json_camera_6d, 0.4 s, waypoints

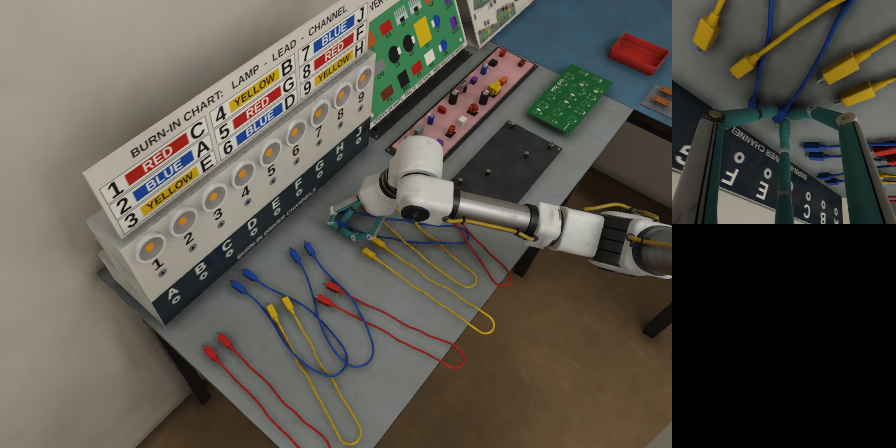R 11 4 1154, -45 37 81, -35 76 -54, 11, tips 0 -15 199, 7 7 197, -9 6 199. Base. Camera 957, 1 -58 -82
{"arm": {"position": [0.011, 0.004, 1.154], "rotation": [0.819, 0.532, 0.213, -0.354, 0.762, -0.543], "gripper": 0.011, "thumb": [0.000, -0.015, 0.199], "index": [0.007, 0.007, 0.197], "middle": [-0.009, 0.006, 0.199]}, "base": [0.000, 0.000, 0.000]}

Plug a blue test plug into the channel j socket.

{"arm": {"position": [0.013, 0.006, 1.157], "rotation": [0.687, 0.604, 0.403, -0.351, 0.762, -0.544], "gripper": 0.000, "thumb": [0.000, -0.009, 0.198], "index": [0.010, 0.002, 0.197], "middle": [-0.007, 0.002, 0.198]}, "base": [0.000, 0.000, 0.000]}
